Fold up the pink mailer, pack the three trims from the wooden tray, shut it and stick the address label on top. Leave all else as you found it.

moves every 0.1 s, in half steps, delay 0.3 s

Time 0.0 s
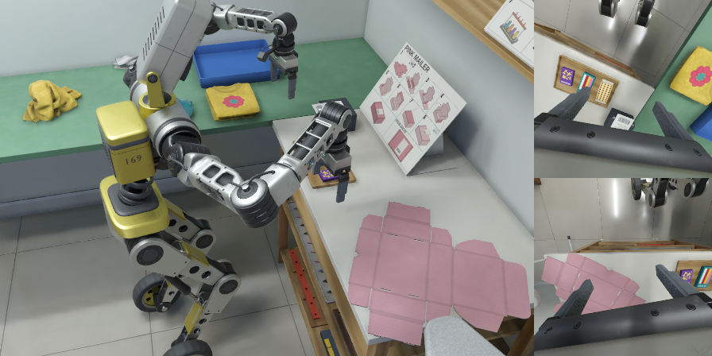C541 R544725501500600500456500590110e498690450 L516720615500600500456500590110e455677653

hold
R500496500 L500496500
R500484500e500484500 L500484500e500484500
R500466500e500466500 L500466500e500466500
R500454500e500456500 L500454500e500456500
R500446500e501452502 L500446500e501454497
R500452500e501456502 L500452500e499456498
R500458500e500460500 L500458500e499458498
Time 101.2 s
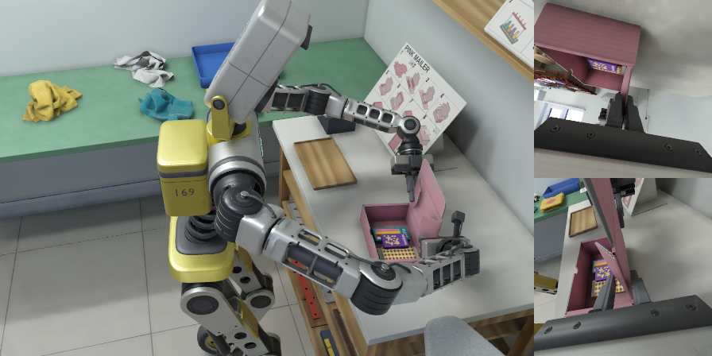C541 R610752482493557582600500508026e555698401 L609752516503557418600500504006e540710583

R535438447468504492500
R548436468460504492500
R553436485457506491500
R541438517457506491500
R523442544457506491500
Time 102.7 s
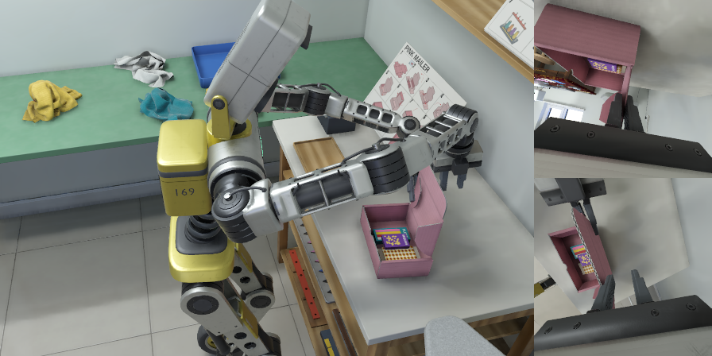C541 R620718498518598502598482504030e559659447 L610752516503557418600500504006e540710583

R496500502501496502506
R491500500501492502514
R481500499500494504500
R474504498499498507507
R470510498498500510500
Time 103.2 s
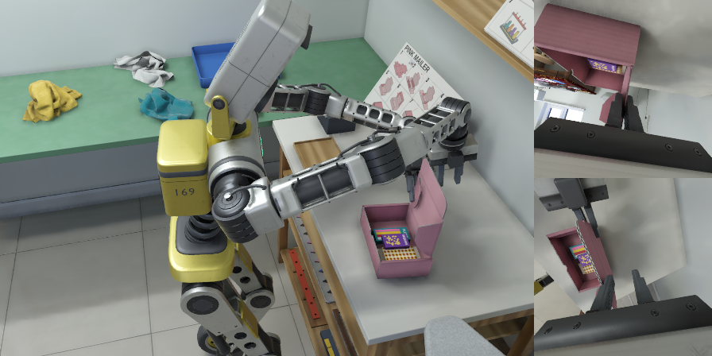C541 R620718498517599501598483506044e559658447 L609752516503557418600500504006e540710583

R465520498499500514500
R465532498499500516500
R470544498499500516500
R478554498499500514500
R488556499498500510493
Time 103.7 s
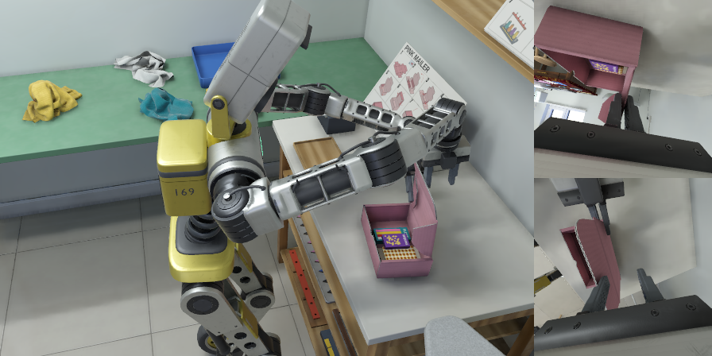C541 R613719498511599501599489507049e559658444 L609752516503557418600499502008e540710583

R495550498498500505500
R497540499 L498506501502498504519
R500526500 L496502500
L495494503
L498478526503500501500
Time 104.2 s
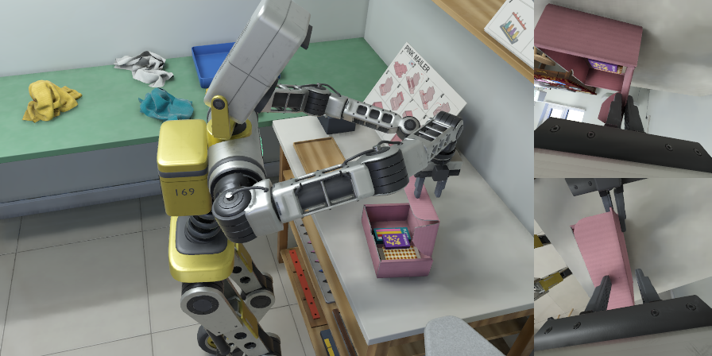C541 R608730498500600501600500507043e561664444 L609752516503557418600499503011e540710583

R502508499 L498466551507500501500
L486476559518498500500
L473496553528498501540
L461526530530498502540
L454548506530496502540e481486528
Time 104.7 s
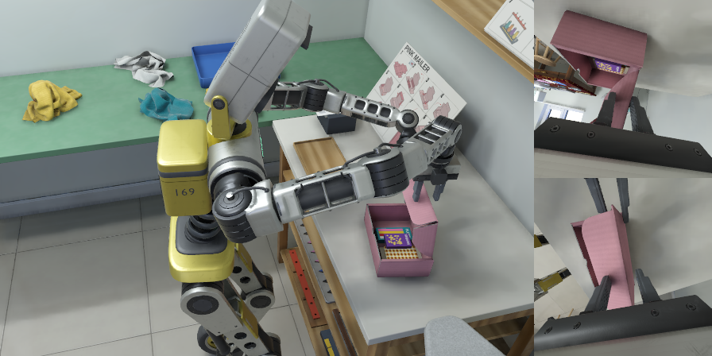C541 R608732498500600500600500507043e562664444 L608747524503561421600500504026e537706589

L449560493530496502519e486486521
L453554489530498500500
L471532493519500501500
L490510498
hold
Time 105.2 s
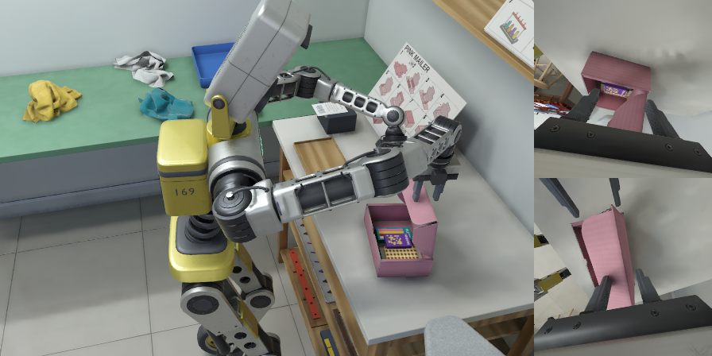C541 R608732498500600500600500507043e562664444 L596757528504581441600500507080e532701596

hold
L508512498500504500500
L513522495500508500500
L510528497500508500500
R499508498499500498494 L504526498
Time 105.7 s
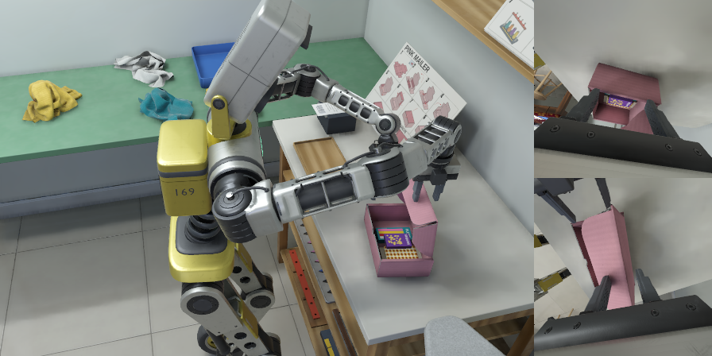C541 R608732498500600500600500507043e562664444 L594760527504584446600500507080e533702596

R486516499499504498500e498490492 L501518502
R474524498501508497500e497482486
R468530499501508488500e493476474
R463532499499504478500e488464473
R461534498499500469500
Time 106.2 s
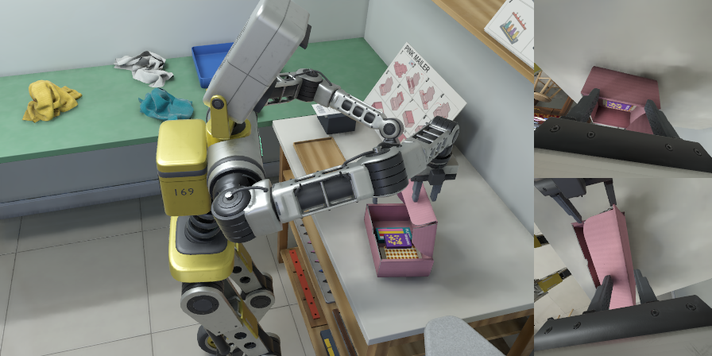C541 R605733497501600500600499505038e561662442 L595763527502583445600500503080e534704593

R461534498500500466497e485462488
R461542498501500463500e492482493
R465548498501500463500e499500503
R471550497500500466500e505512513
R476548497500500466500e509524522
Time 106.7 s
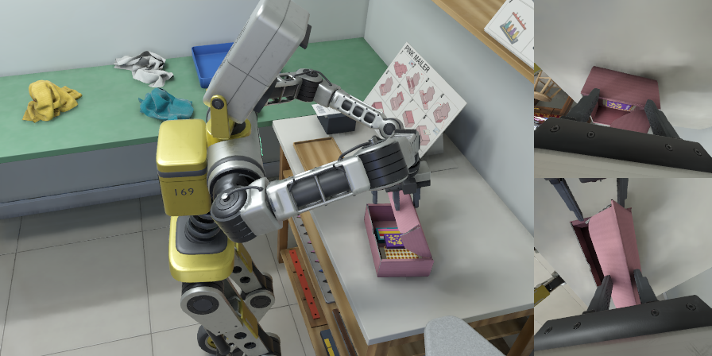C541 R596739497522597500597478503037e558653438 L595763527502583444600500503080e534704593

R483544498500500466496e514536522
R488540499501500468508e516546521
R491536500500500470500e514544527
R494530501501500477500
R498518501500500487500 L498518501
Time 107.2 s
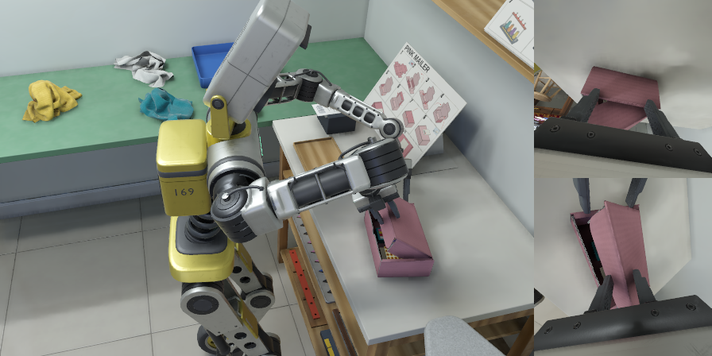C541 R587751497556583502583444503035e560659442 L595763527502583444600500503080e534704594

R501508502500500496500
R503504501
hold
hold
hold
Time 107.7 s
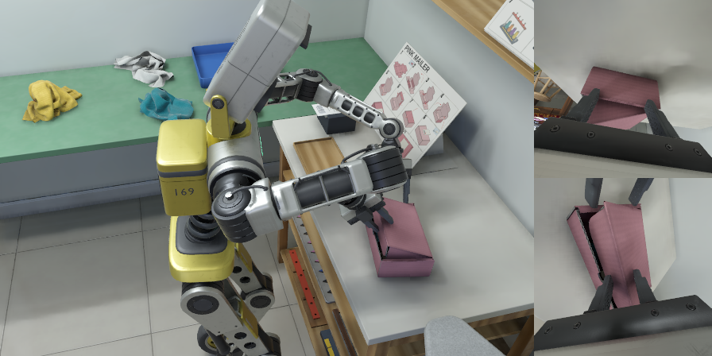C541 R585756497567574502574433502036e561664446 L595763527502583444600500503080e534704594

R496510502500500509510
R489518501500500521518
R484522499500498530500
R480524497498498535500
R483526498497500538500
R488526499500500538500
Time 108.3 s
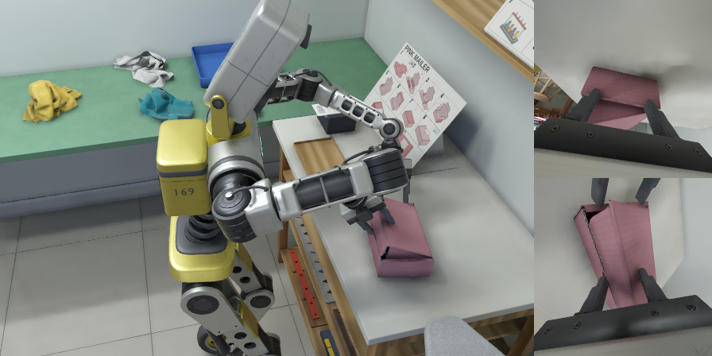C541 R583758497557582502582443503055e562664444 L595763527502583444600500503080e534704594

R494526501500500538500
R496524502500500534500e505520488
R498516501501500522503e503512496
R503502496e500502496 L497512504
R514474484 L492480520
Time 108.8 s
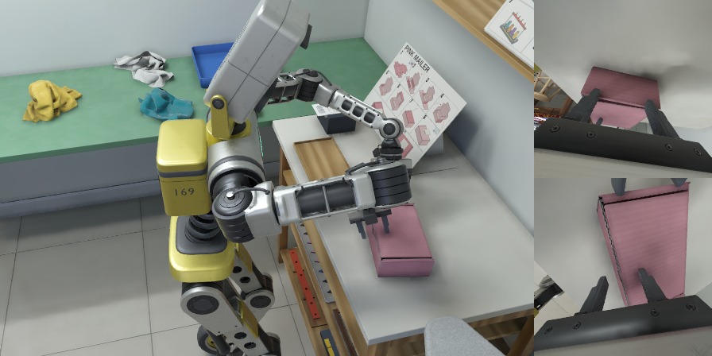C541 R579765497526597501596474503054e563668439 L595763527502583444600500503080e534704594

R527448465 L485444540504498500500
R538450448505500504500 L475434563507494487500
R546472433508500511460 L462458586513490477500e424460574
R553484425510498515460 L458472597515488474500e408462574
R555486424510498515460 L458474597516486471460e400468564
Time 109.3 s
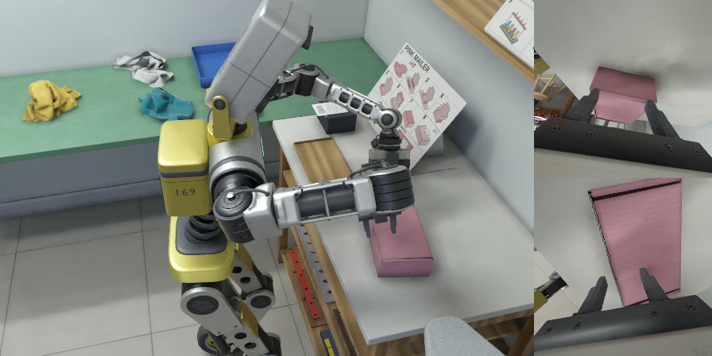C541 R584757490521598503598479503057e562664429 L592755535506585447600496505080e528699601

R553488425510498515500 L457476595516486471460e393474554
R554486426510498515500 L458476597516486471460
R554486426510498515500 L457476598516486471482
R548488429510498515500 L457478598516488471500
R529492457506498508500 L455480599516488471500
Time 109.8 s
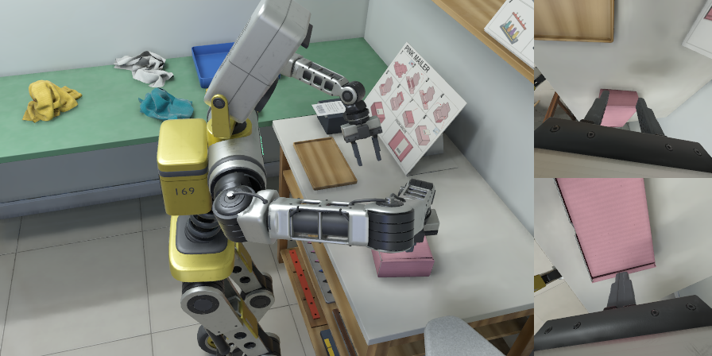C541 R599753470507599513600493503000e558669409 L580747561535586463594468515039e499690618

R510498485 L455486599516486471500e383472501
L453494600515486474500e387474492
L452498598517486473500e396476483
R501500502500500500500 L450500599516486471500e403474475
L450500599515486469500e412478470
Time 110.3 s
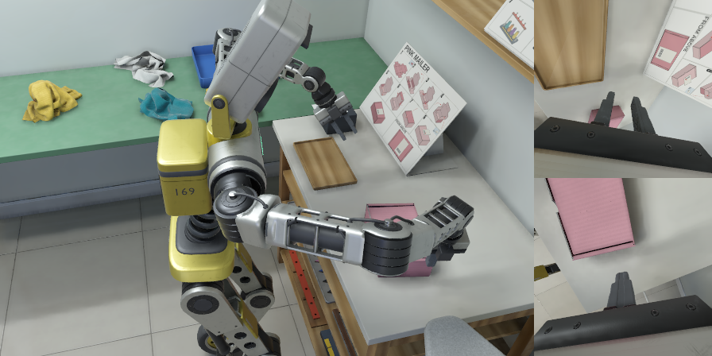C541 R606751460500598518600500504000e557673403 L567743588561577482579442519030e467683620

R498500501 L450502601516486471500e420486468
L450500599516486471500
R500500500 L449500597516486471500
L448500598516486471500
L448500598516486471500
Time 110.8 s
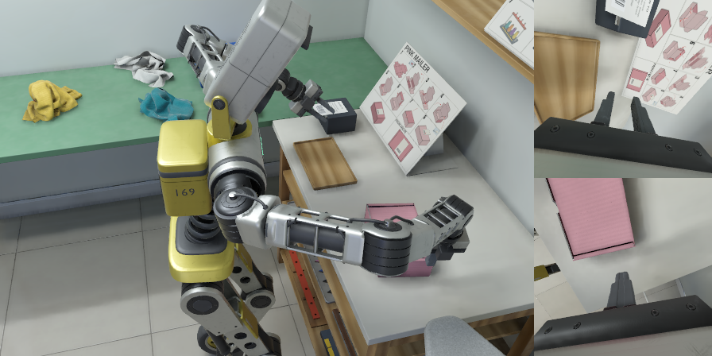C541 R606751460500598518600500504000e557673403 L553742615581558503557420517030e444678611

L450508594516486471500
L465536580514488475500e483564484
L482564559512490480500
L499576532508494489500
L507570510
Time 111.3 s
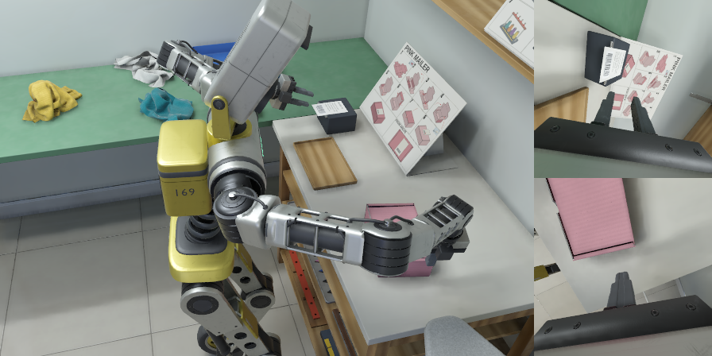C541 R606751460500598518600500504000e557673404 L540746640592533521532406509030e433690604

L507542501
hold
hold
hold
hold
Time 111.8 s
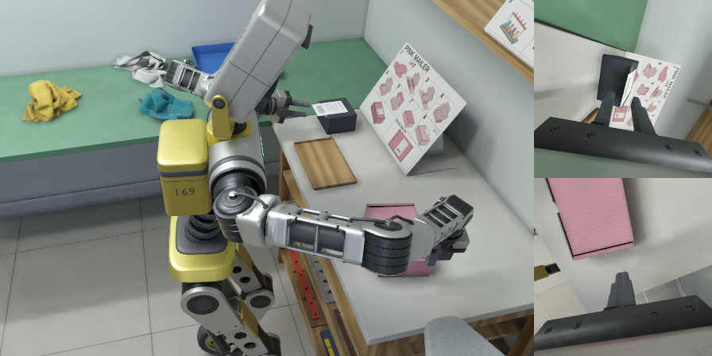C541 R606751460500598518600500504000e557673404 L541759644593528524527404506030e437702604

L507502501499500498500
L515504503500500496500
L519502501501502493500e504536491
L517502502502502495500e497564472
L516504505502500495500e496572463
L517504507502498495500e506564468
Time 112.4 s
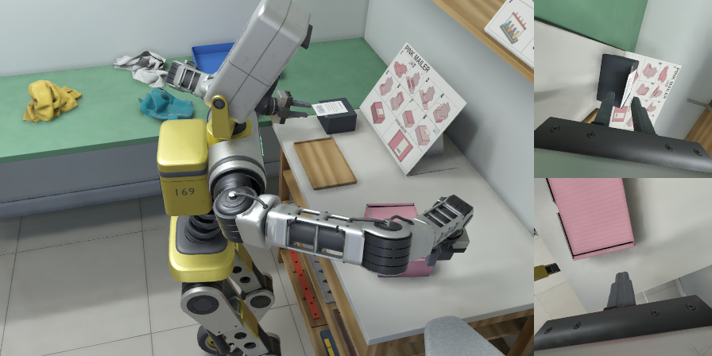C541 R606751460500598518600500504000e557673404 L542760644593527524526404507030e438704605

L518506504e511556474
L523506506501500497500e518550479
L526504507502500495500e523546483
L518502504501500497500e517528489
hold
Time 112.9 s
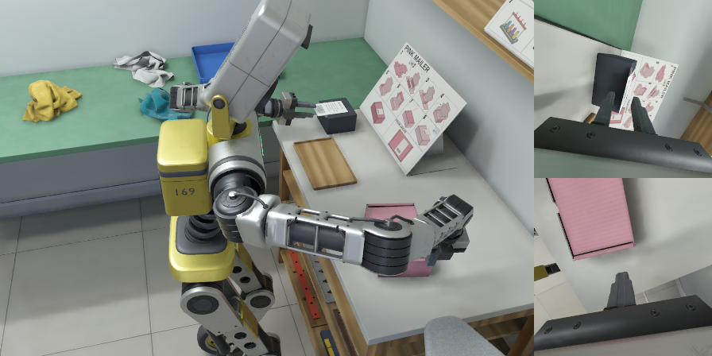C541 R606751460500598518600500504000e557673404 L548761645595521524521402505030e440723596

hold
L499500498500500500470
L500500500
hold
hold
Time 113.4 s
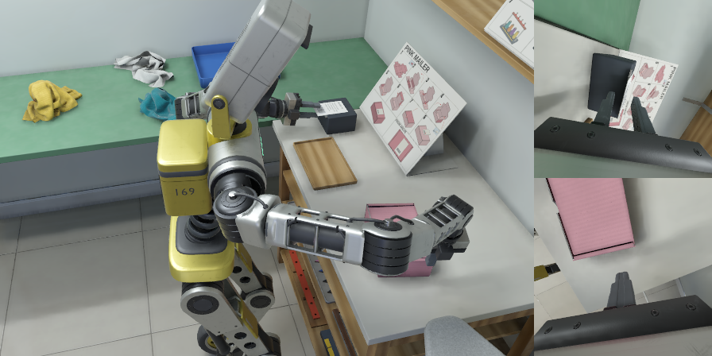C541 R606751460500598518600500504000e557673404 L551761646595519524519402505030e442727595

hold
Le500508496
Le502514490
Le502516487
Le504516486
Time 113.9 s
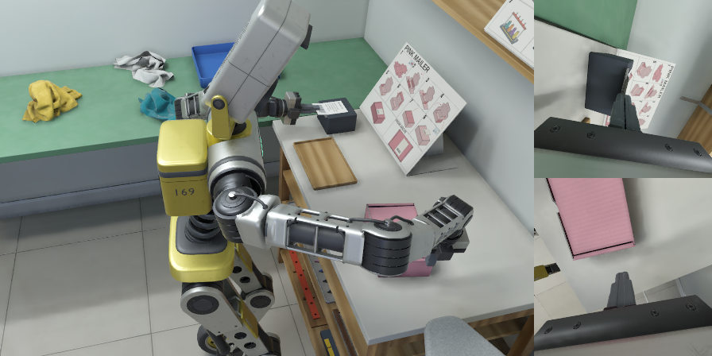C541 R606751460500598518600500504000e557673404 L551760646595518524517402504000e442727594

Le504516486
Le505518484
L498510501e505516484
L496502500e497502495
L493490499e485486506
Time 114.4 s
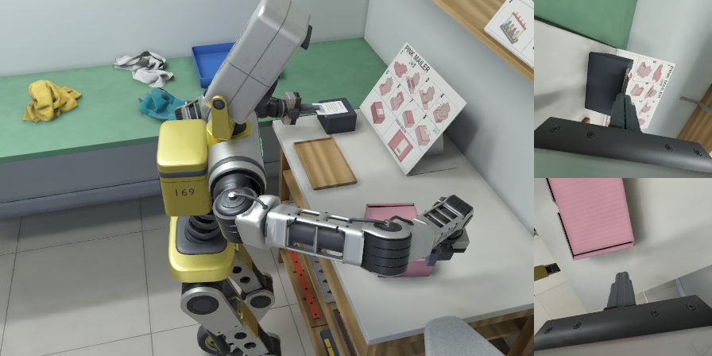C541 R606751460500598518600500504000e557673404 L551760646595517524517402504000e444734589

L486476496
L478462493
L471442484
L471430466
L489448436
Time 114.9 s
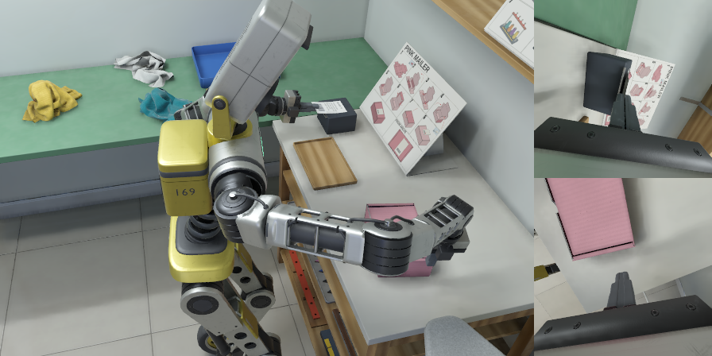C541 R606751460500598518600500504000e557673404 L549756646595519524519402505000e440731589

L512476412
L527492402
L529498405
L522500427
L516500449500502500500e509480520
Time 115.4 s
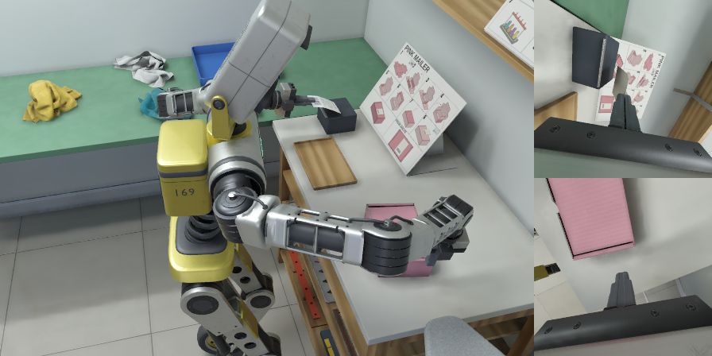C541 R606751460500598518600500503000e557673404 L547744630595520525519402505000e429717590

L513500457e511482521
L513502464502502504500e525450548
L515500456501504502500e560400588
L523498431499506498500e604386603
L527498413497506499500e624416584
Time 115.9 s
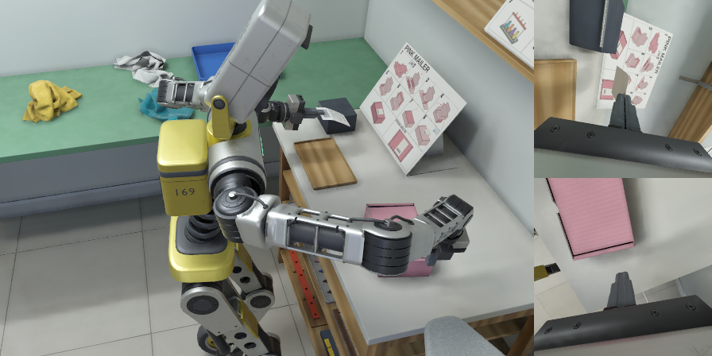C541 R606751460500598518600500504000e557673404 L552744613595520524519402505000e432709598

L530500407498504501500e635452562
L531498404500504500500
L532500402501506502500
L532500397501506502500e655508506
L532498397501504502500e640530491
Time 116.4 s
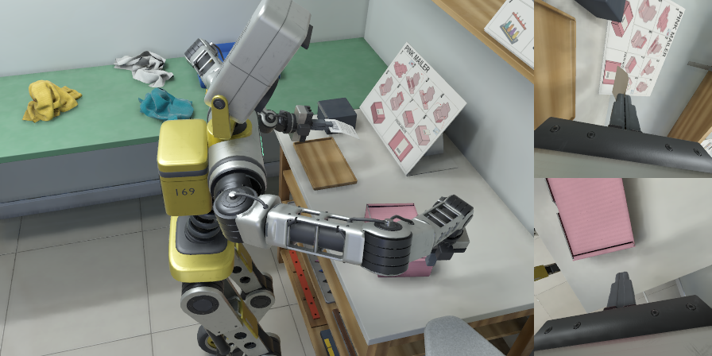C541 R606751460500598518600500504000e557673404 L559744592596521519520402504000e465689619

L532500397500504500500e618552478
L532500397500506500500e608556465
L530500398498506501500e607550455
L530498398499506503500e605544442
L530500398501506502500e599542434
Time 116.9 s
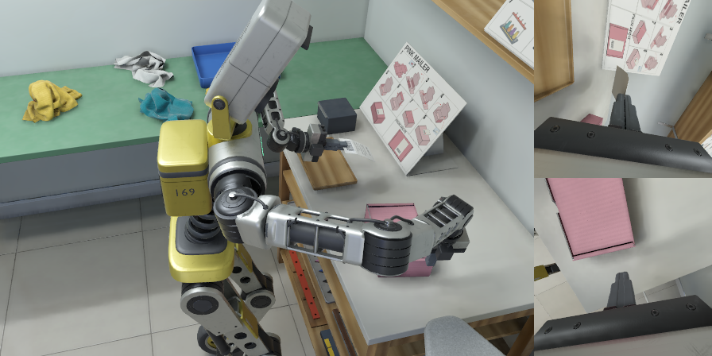C541 R606751460500598518600500504000e557673404 L567744567596522515521402503000e496695618

L532500397500506500500e591540425
L533498399500506500500e580536419
L530498398499506503500e570530418
L530500398499506503500e560528416
L530500398500506500500e552524414
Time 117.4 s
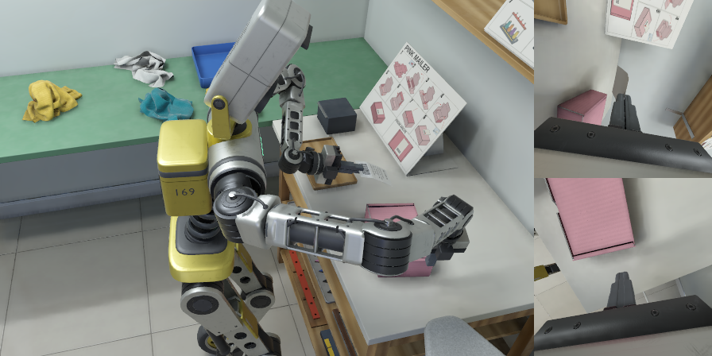C541 R606751460500598518600500504000e557673404 L576744537597523510523403502000e528709598

L530498398500506500500e544520413
L530498398e537518412
L529502401499504503500e530514412
L523518420e518516427
L517532443500502500500e505520445
